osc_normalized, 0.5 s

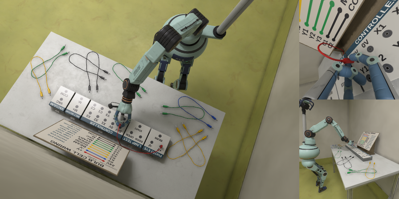R 591 -362 93, 80 -14 -58, -57 11 -82, 18, tips 0 28 99, 11 2 142, -11 3 142. Base. Camera 881 -323 1531, -31 8 -95, -9 99 11

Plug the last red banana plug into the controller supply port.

[0.015, -0.006, -0.112, 0.006, 0.007, -0.006, 0.96, 0.000, 0.000, 0.000, 0.000, 0.000, 0.000, 0.000, 0.000, 0.000, 0.000, 0.000, 0.000]
